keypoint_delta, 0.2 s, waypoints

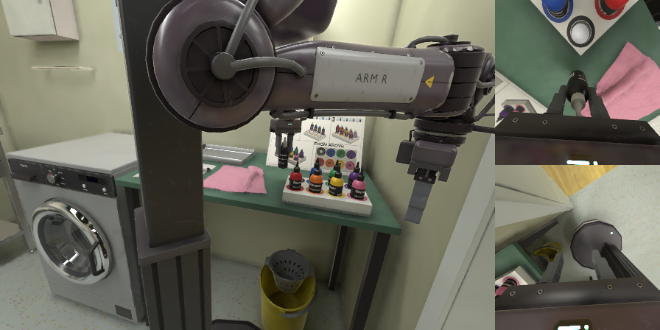R 298 185 342, 0 100 0, -65 0 -76, 49. L 146 219 829, -1 100 0, -91 -1 -43, 36. Base. Camera 343, 1 32 95, 100 -4 0

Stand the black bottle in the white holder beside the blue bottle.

R500500500 L523500453505499502497499498
